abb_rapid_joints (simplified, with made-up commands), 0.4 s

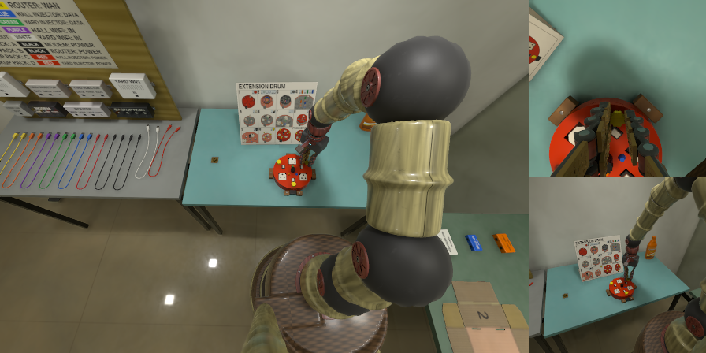R joints 4 6 39 102 -1 33 47, 502 -34 62, 0 -1 -100, -76 -65 1, 17. Torso joints 72. Base. Camera 39 186 856, 45 -4 -89, -8 -100 0
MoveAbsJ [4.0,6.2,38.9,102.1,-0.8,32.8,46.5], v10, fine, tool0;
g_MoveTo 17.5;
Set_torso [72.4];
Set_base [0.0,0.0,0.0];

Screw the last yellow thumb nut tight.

MoveAbsJ [4.1,6.1,39.1,102.1,-0.5,32.5,102.9], v10, fine, tool0;
g_MoveTo 9.4;
